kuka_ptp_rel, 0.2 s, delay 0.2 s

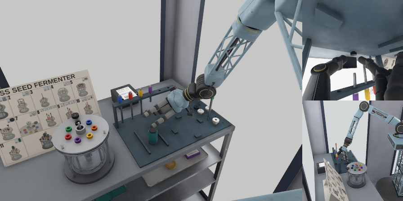R joints 18 60 16 103 93 32 118, 808 124 57, 41 64 -65, -81 59 8, 32, tips 0 -29 176, 30 124 157, 0 27 178, -30 119 162. Torso joints 647. Camera 2 285 690, 81 -12 -58, -16 -99 -1

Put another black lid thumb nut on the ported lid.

PTP_REL {A1 -0.28, A2 0.32, A3 0.15, A4 -0.37, A5 0.26, A6 -0.25, A7 -0.09}
